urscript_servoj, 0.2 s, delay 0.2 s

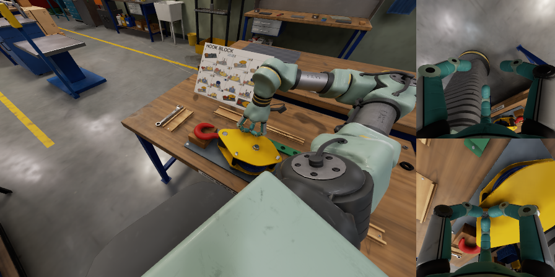R joints 57 92 -54 132 -124 111 68, 295 -427 929, 1 0 -100, -44 90 0, 12, tips 0 -14 132, 12 7 132, -12 7 132. L joints 129 68 -114 106 -115 122 -1, 415 409 1055, 0 0 -100, 100 9 0, 57, tips 0 36 138, 32 -18 138, -32 -18 138. Torso joints 327. Base. Head -37 50. Camera 85 -47 1357, 51 -39 -77, -60 -80 0
servoj([0.9862, 1.6079, -0.9430, 2.3015, -2.1565, 1.9291, 1.1907]) # right
rq_move(234) # right
set_thumb([0.000, -0.014, 0.132]) # right
set_index([0.012, 0.007, 0.132]) # right
set_middle([-0.012, 0.007, 0.132]) # right
servoj([2.2570, 1.1916, -1.9962, 1.8433, -2.0058, 2.1209, -0.0157]) # left
rq_move(153) # left
set_thumb([0.000, 0.036, 0.138]) # left
set_index([0.032, -0.018, 0.138]) # left
set_middle([-0.032, -0.018, 0.138]) # left
set_torso([0.327])
set_base([0.000, 0.000, 0.0000])
set_head([-0.6462, 0.8709])

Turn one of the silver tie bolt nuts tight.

servoj([0.9791, 1.6035, -0.9347, 2.2967, -2.1549, 1.9353, 2.2025]) # right
rq_move(255) # right
set_thumb([0.000, -0.007, 0.128]) # right
set_index([0.003, 0.001, 0.125]) # right
set_middle([-0.001, 0.000, 0.124]) # right
set_base([0.000, 0.000, 0.0001])
set_head([-0.6451, 0.8709])
